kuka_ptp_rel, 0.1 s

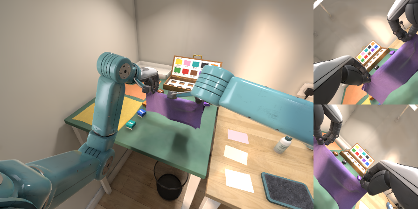R joints 100 -4 -85 80 36 -78 75, 591 131 166, 31 6 -95, 93 21 31, 0, tips 17 48 120, 22 53 125, 5 52 124. L joints 44 16 6 122 16 -102 5, 562 310 166, 31 1 -95, -95 -4 -31, 0, tips 16 -49 124, 20 -63 125, 4 -57 125. Torso joints 257. Base. Head 32 37. Camera 162 45 466, 68 42 -61, 52 -85 0

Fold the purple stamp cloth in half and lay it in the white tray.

R: PTP_REL {A1 -0.10, A2 0.81, A3 -0.04, A4 1.12, A5 -0.58, A6 -0.21, A7 0.61}
L: PTP_REL {A1 -0.03, A2 -0.27, A3 -0.51, A4 0.21, A5 -0.50, A6 0.47, A7 0.29}
